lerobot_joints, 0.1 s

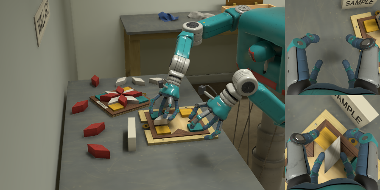R joints 88 11 -82 52 -109 49 -10, 630 73 71, 48 31 -82, -11 -90 -41, 64, tips 0 -44 124, 44 0 123, 0 33 123, -33 0 123. L joints 39 29 3 97 -139 93 -52, 597 312 136, 58 -27 -77, 20 -87 46, 75, tips 0 45 123, 44 0 123, 0 -44 123, -44 0 123. Torso joints 438. Base. Camera 1152 1270 759, -31 -85 -42, -94 35 -2
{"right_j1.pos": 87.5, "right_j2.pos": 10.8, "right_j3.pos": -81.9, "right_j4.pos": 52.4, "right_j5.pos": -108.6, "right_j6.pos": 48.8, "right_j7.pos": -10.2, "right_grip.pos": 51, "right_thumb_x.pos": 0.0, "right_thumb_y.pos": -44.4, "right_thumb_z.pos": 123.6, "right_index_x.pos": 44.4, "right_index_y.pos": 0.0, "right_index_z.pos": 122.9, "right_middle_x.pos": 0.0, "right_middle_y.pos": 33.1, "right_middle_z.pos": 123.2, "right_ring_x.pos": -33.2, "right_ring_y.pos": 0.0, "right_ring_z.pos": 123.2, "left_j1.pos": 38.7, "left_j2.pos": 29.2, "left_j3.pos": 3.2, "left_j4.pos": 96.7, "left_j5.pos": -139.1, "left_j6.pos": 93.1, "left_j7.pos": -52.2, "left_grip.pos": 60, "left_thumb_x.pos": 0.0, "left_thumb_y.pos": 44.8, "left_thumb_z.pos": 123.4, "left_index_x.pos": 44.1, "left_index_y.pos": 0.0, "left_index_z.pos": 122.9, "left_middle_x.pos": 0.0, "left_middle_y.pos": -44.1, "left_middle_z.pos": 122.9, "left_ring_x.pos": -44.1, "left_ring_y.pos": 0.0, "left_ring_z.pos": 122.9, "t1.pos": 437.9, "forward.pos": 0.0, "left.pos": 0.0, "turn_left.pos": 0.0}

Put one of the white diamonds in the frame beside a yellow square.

{"right_j1.pos": 87.5, "right_j2.pos": 11.3, "right_j3.pos": -82.2, "right_j4.pos": 53.8, "right_j5.pos": -109.2, "right_j6.pos": 48.9, "right_j7.pos": -9.0, "right_grip.pos": 39, "right_thumb_x.pos": 0.0, "right_thumb_y.pos": -44.5, "right_thumb_z.pos": 123.6, "right_index_x.pos": 44.7, "right_index_y.pos": 0.0, "right_index_z.pos": 122.9, "right_middle_x.pos": 0.0, "right_middle_y.pos": 26.5, "right_middle_z.pos": 121.6, "right_ring_x.pos": -27.1, "right_ring_y.pos": 0.0, "right_ring_z.pos": 122.3, "left_j1.pos": 38.7, "left_j2.pos": 29.2, "left_j3.pos": 3.2, "left_j4.pos": 96.7, "left_j5.pos": -139.1, "left_j6.pos": 93.1, "left_j7.pos": -52.2, "left_grip.pos": 60, "left_thumb_x.pos": 0.0, "left_thumb_y.pos": 44.7, "left_thumb_z.pos": 123.4, "left_index_x.pos": 44.4, "left_index_y.pos": 0.0, "left_index_z.pos": 122.9, "left_middle_x.pos": 0.0, "left_middle_y.pos": -44.4, "left_middle_z.pos": 122.9, "left_ring_x.pos": -44.4, "left_ring_y.pos": 0.0, "left_ring_z.pos": 122.9, "t1.pos": 437.9, "forward.pos": 0.1, "left.pos": 0.0, "turn_left.pos": 0.0}
